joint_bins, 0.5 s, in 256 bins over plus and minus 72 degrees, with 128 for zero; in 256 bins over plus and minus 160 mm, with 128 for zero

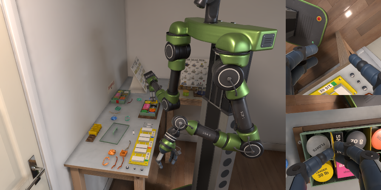R joints 85 1 110 -24 -87 -151, 65 -615 73, -6 19 -98, 51 85 13, 0, tips 0 -7 145, 12 7 146, -12 7 146. L joints -33 -30 139 -29 -81 -135, 302 139 98, 0 0 -100, 97 25 0, 52, tips 0 35 145, 12 -34 147, -12 -34 147. Torso joints 697. Base. Camera 701 914 893, -30 -86 -42, -94 33 -1

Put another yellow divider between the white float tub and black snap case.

130 126 128 132 131 129 0 128 128 128 128 128 128 128 128 128 128 128 128 128 128 128 106 128 128 128 128 128 128 128 128 128 128 128 128 128
